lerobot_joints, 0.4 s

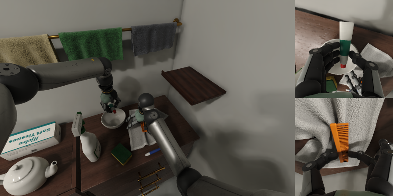R joints 22 -7 -22 95 8 -105 -79, 589 -42 45, 21 8 -97, -8 99 7, 21, tips 0 -22 129, 23 90 138, 0 17 131, -23 90 138. L joints 101 12 -118 63 -69 14 -103, 683 134 110, 12 4 -99, 42 -91 1, 21, tips 0 21 145, 23 -18 146, 0 -18 146, -23 -16 147. Torso joints 724. Base. Head -8 42. Camera 139 -11 657, 73 -10 -67, -14 -99 0
{"right_j1.pos": 22.4, "right_j2.pos": -6.6, "right_j3.pos": -21.7, "right_j4.pos": 95.0, "right_j5.pos": 7.8, "right_j6.pos": -104.8, "right_j7.pos": -78.9, "right_grip.pos": 17, "right_thumb_x.pos": 0.0, "right_thumb_y.pos": -22.3, "right_thumb_z.pos": 129.3, "right_index_x.pos": 23.0, "right_index_y.pos": 90.1, "right_index_z.pos": 137.9, "right_middle_x.pos": 0.0, "right_middle_y.pos": 16.9, "right_middle_z.pos": 131.0, "right_ring_x.pos": -23.0, "right_ring_y.pos": 90.3, "right_ring_z.pos": 137.6, "left_j1.pos": 100.7, "left_j2.pos": 11.8, "left_j3.pos": -118.0, "left_j4.pos": 62.6, "left_j5.pos": -68.9, "left_j6.pos": 13.6, "left_j7.pos": -102.6, "left_grip.pos": 17, "left_thumb_x.pos": 0.0, "left_thumb_y.pos": 21.2, "left_thumb_z.pos": 144.9, "left_index_x.pos": 23.0, "left_index_y.pos": -18.0, "left_index_z.pos": 146.5, "left_middle_x.pos": 0.0, "left_middle_y.pos": -17.7, "left_middle_z.pos": 146.2, "left_ring_x.pos": -23.0, "left_ring_y.pos": -16.3, "left_ring_z.pos": 146.6, "t1.pos": 723.7, "forward.pos": 0.0, "left.pos": 0.0, "turn_left.pos": 0.0, "pan.pos": -8.0, "tilt.pos": 41.9}

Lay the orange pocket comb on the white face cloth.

{"right_j1.pos": 21.2, "right_j2.pos": -6.3, "right_j3.pos": -22.6, "right_j4.pos": 92.8, "right_j5.pos": 7.6, "right_j6.pos": -101.6, "right_j7.pos": -78.2, "right_grip.pos": 5, "right_thumb_x.pos": 0.0, "right_thumb_y.pos": -18.8, "right_thumb_z.pos": 128.1, "right_index_x.pos": 23.0, "right_index_y.pos": 90.2, "right_index_z.pos": 137.8, "right_middle_x.pos": 0.0, "right_middle_y.pos": 12.8, "right_middle_z.pos": 129.0, "right_ring_x.pos": -23.0, "right_ring_y.pos": 90.4, "right_ring_z.pos": 137.5, "left_j1.pos": 100.7, "left_j2.pos": 11.8, "left_j3.pos": -118.0, "left_j4.pos": 62.7, "left_j5.pos": -68.9, "left_j6.pos": 13.6, "left_j7.pos": -102.6, "left_grip.pos": 5, "left_thumb_x.pos": 0.0, "left_thumb_y.pos": 16.4, "left_thumb_z.pos": 143.4, "left_index_x.pos": 23.0, "left_index_y.pos": -15.7, "left_index_z.pos": 145.3, "left_middle_x.pos": 0.0, "left_middle_y.pos": -14.8, "left_middle_z.pos": 145.2, "left_ring_x.pos": -23.0, "left_ring_y.pos": -14.0, "left_ring_z.pos": 145.8, "t1.pos": 723.8, "forward.pos": 0.0, "left.pos": 0.0, "turn_left.pos": 0.0, "pan.pos": -8.0, "tilt.pos": 41.9}
